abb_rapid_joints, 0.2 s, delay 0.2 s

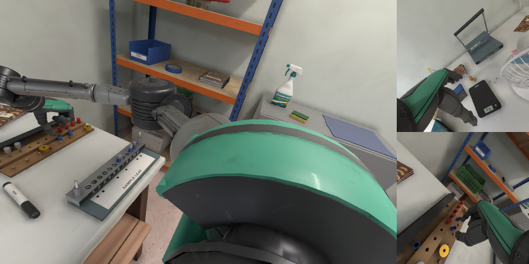R joints 94 46 -87 65 46 -93 102, 643 -441 813, -1 -6 -100, 14 -99 6, 15, tips 15 26 125, 15 68 125, 7 43 74, -10 40 66, -22 39 59. L joints 103 53 -45 106 73 -108 41, 516 242 1132, 0 0 -100, -100 0 0, 96, tips 15 12 123, 21 -106 124, 4 -106 125, -13 -107 122, -28 -104 102. Torso joints 166. Base. Head -72 30. Camera 129 -86 1227, 15 -82 -55, -93 -31 22
T_ROB_R: MoveAbsJ [93.5,45.7,-87.1,65.3,46.2,-93.2,102.5], vmax, fine, tool0;
T_ROB_R: g_MoveTo 14.6;
T_ROB_R: Set_thumb [14.7,26.1,124.8];
T_ROB_R: Set_index [15.0,67.9,125.5];
T_ROB_R: Set_middle [6.7,43.3,74.0];
T_ROB_R: Set_ring [-10.0,40.0,65.8];
T_ROB_R: Set_little [-21.7,39.5,59.3];
T_ROB_L: MoveAbsJ [103.4,53.5,-45.1,106.1,72.7,-108.3,41.4], vmax, fine, tool0;
T_ROB_L: g_MoveTo 96.0;
T_ROB_L: Set_thumb [15.1,12.0,123.1];
T_ROB_L: Set_index [21.1,-105.7,124.2];
T_ROB_L: Set_middle [4.0,-106.2,125.3];
T_ROB_L: Set_ring [-12.5,-106.9,121.5];
T_ROB_L: Set_little [-28.1,-104.4,102.2];
Set_torso [166.4];
Set_base [0.0,0.0,0.0];
Set_head [-71.9,30.0];

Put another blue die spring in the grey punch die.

T_ROB_R: MoveAbsJ [92.3,43.2,-87.1,61.4,45.7,-93.2,104.6], vmax, fine, tool0;
T_ROB_R: g_MoveTo 14.8;
T_ROB_R: Set_thumb [14.5,26.2,124.8];
T_ROB_R: Set_index [14.8,67.7,125.4];
T_ROB_R: Set_middle [6.6,43.4,74.2];
T_ROB_R: Set_ring [-10.0,40.0,66.0];
T_ROB_R: Set_little [-21.0,39.5,58.6];
